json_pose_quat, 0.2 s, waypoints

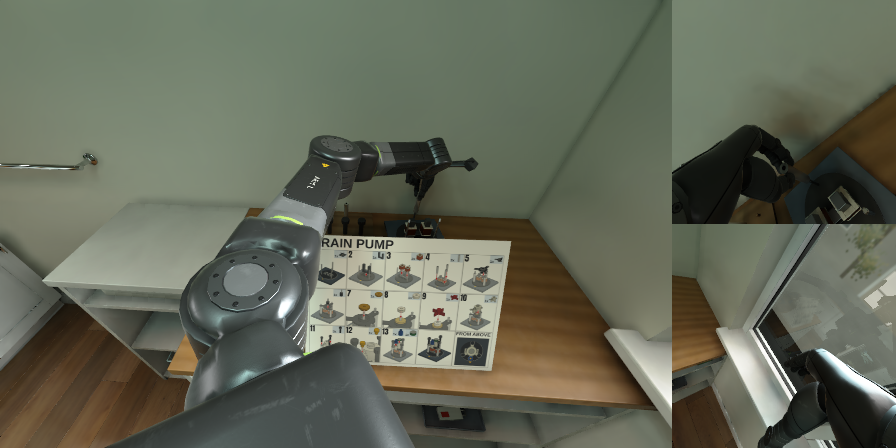R 442 -211 1308, 0 0 -100, 100 0 0, 96, tips 15 -12 123, 21 106 124, 4 106 125, -13 107 122, -28 104 102. L 577 613 991, 3 4 -100, -54 -84 -5, 5, tips 15 -36 124, 23 -57 126, 5 -55 125, -10 -43 56, -22 -41 51. Base. Head 65 41. Camera 28 78 1485, 32 69 -65, 91 -42 0
{"right": {"position": [0.442, -0.211, 1.308], "rotation": [0.000, 0.707, 0.707, -0.001], "gripper": 0.096, "thumb": [0.015, -0.012, 0.123], "index": [0.021, 0.106, 0.124], "middle": [0.004, 0.106, 0.125], "ring": [-0.013, 0.107, 0.122], "little": [-0.028, 0.104, 0.102]}, "left": {"position": [0.577, 0.613, 0.991], "rotation": [0.022, -0.959, 0.282, -0.007], "gripper": 0.005, "thumb": [0.015, -0.036, 0.124], "index": [0.023, -0.057, 0.126], "middle": [0.005, -0.055, 0.125], "ring": [-0.010, -0.043, 0.056], "little": [-0.022, -0.041, 0.051]}, "base": [0.000, 0.000, 0.000], "head": [1.136, 0.711]}

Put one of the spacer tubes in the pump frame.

{"right": {"position": [0.443, -0.211, 1.308], "rotation": [0.001, 0.707, 0.707, 0.000]}, "left": {"position": [0.577, 0.613, 0.950], "rotation": [0.018, -0.959, 0.282, -0.008], "gripper": 0.000, "thumb": [0.018, -0.053, 0.118], "index": [0.021, -0.045, 0.121], "middle": [0.005, -0.049, 0.122], "little": [-0.021, -0.041, 0.051]}}
